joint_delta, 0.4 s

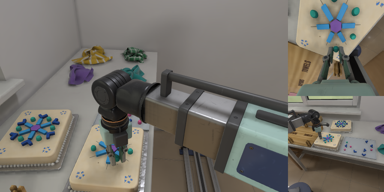R joints -26 88 52 52 0 -88 30, 558 244 89, 0 0 -100, -8 -100 0, 16. Torso joints 698. Base. Camera 208 379 538, 72 -44 -54, -51 -86 3

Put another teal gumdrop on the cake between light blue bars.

R500488499499501511500498 B500500500
